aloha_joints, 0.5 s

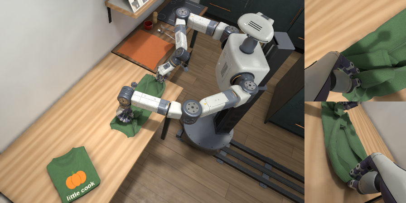R joints 90 32 -99 124 -138 69 -102, 486 -5 838, 10 5 -99, 90 42 11, 2, tips 17 37 126, 25 54 127, 3 55 126, -13 48 122, -28 49 109. L joints 90 29 -88 45 89 -87 -4, 672 289 857, -49 19 -85, -79 30 53, 0, tips 15 -39 125, 22 -53 126, 4 -52 126, -13 -47 122, -28 -49 109. Torso joints 564. Base. Camera 610 894 1917, -5 -56 -83, -100 -1 7
[1.576, 0.500, -1.528, 0.788, 1.548, -1.517, -0.073, 0.00, 0.015, -0.039, 0.125, 0.022, -0.053, 0.126, 0.004, -0.052, 0.126, -0.013, -0.047, 0.122, -0.028, -0.049, 0.109, 1.577, 0.563, -1.728, 2.160, -2.400, 1.197, -1.775, 0.02, 0.017, 0.037, 0.126, 0.025, 0.054, 0.127, 0.003, 0.055, 0.126, -0.013, 0.048, 0.122, -0.028, 0.049, 0.109, 0.564, 0.000, 0.000, 0.000]

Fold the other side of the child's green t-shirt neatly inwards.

[1.568, 0.493, -1.526, 0.776, 1.545, -1.508, -0.078, 0.00, 0.019, -0.071, 0.109, 0.019, -0.035, 0.118, 0.004, -0.043, 0.121, -0.013, -0.048, 0.122, -0.028, -0.050, 0.109, 1.563, 0.582, -1.736, 2.192, -2.445, 1.203, -1.753, 0.00, 0.019, 0.073, 0.109, 0.019, 0.035, 0.118, 0.004, 0.045, 0.121, -0.012, 0.047, 0.122, -0.028, 0.050, 0.109, 0.564, 0.000, 0.000, 0.000]
